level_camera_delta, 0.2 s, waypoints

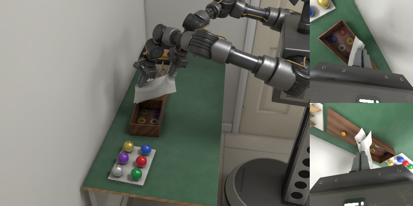R 49 894 1411, -37 93 2, 50 22 -84, 3. L -103 894 1321, -37 93 1, -50 -21 84, 3. Base. Camera 1120, -2 61 79, 100 4 0

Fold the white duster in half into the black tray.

R500500502500500500501 L500500502500501500497 B531498434
